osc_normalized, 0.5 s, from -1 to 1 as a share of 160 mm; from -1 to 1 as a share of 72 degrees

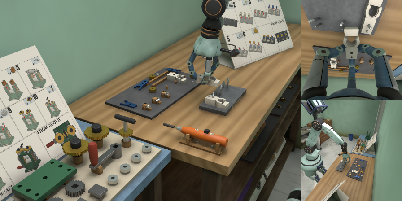R 449 76 84, 12 0 -99, 41 91 5, 28, tips 0 -23 146, 19 11 146, -18 11 145. Base. Camera -14 1125 584, 48 -75 -46, -85 -53 -2

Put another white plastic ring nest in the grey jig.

[-0.294, -0.150, -0.017, -0.004, 0.003, -0.067, 0.81, 0.000, -0.014, 0.008, 0.020, 0.007, 0.012, -0.026, 0.013, 0.016, 0.000, 0.000, 0.000]
